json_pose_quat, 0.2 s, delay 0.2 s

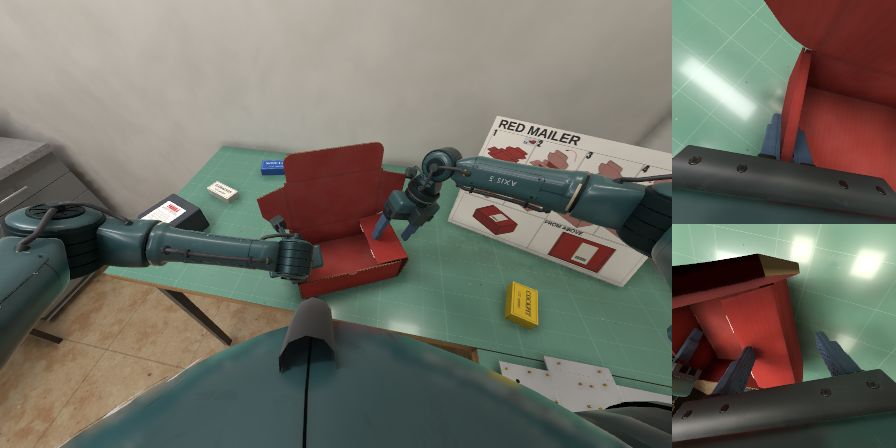R 477 -176 74, -7 34 -94, 16 -93 -34, 80. L 445 65 24, 51 9 -86, 18 -98 0, 9. Base. Head -5 49. Camera 106 -6 550, 66 -5 -75, -8 -100 0
{"right": {"position": [0.477, -0.176, 0.074], "rotation": [0.172, -0.981, -0.087, 0.018], "gripper": 0.080}, "left": {"position": [0.445, 0.065, 0.024], "rotation": [0.023, -0.959, -0.086, -0.268], "gripper": 0.009}, "base": [0.000, 0.000, 0.000], "head": [-0.081, 0.850]}

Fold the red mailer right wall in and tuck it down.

{"right": {"position": [0.474, -0.161, 0.075], "rotation": [0.173, -0.981, -0.089, 0.018], "gripper": 0.042}, "left": {"position": [0.446, 0.064, 0.019], "rotation": [0.025, -0.956, -0.090, -0.277], "gripper": 0.004}, "head": [-0.080, 0.850]}
